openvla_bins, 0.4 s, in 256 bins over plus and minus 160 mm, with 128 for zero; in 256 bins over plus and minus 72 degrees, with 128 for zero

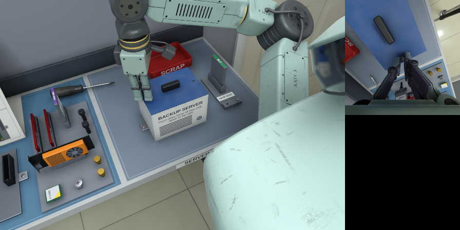R -73 -58 676, 4 64 77, -7 77 -64, 8. Camera 611, -4 -64 -77

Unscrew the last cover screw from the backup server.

131 131 125 124 69 58 0
